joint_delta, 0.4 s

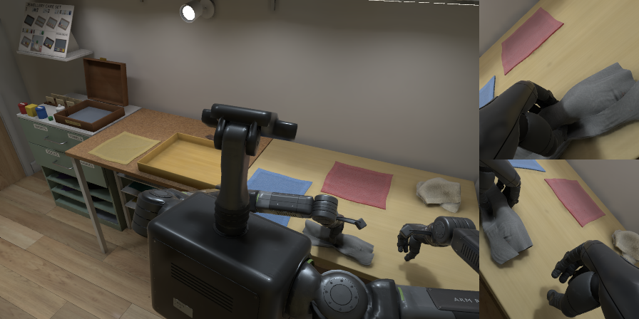R joints 115 69 -121 103 97 -38 -2, 513 -314 823, -3 4 -100, 85 53 0, 18, tips 15 30 124, 21 63 125, 4 63 126, -13 64 122, -27 66 109. L joints 70 2 -76 89 27 -92 79, 503 -104 766, -4 -5 -100, -100 -2 5, 10, tips 16 -41 119, 20 -64 123, 4 -69 123, -13 -71 122, -28 -72 109. Torso joints 198. Base. Camera -337 -272 1602, 71 46 -54, 54 -84 -1

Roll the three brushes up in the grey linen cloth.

Rt500500500i500500500m500500500r500499500l499500500 L500499501495500504498490t500498501i500507500m500505501r500504499l501508500 B500500500
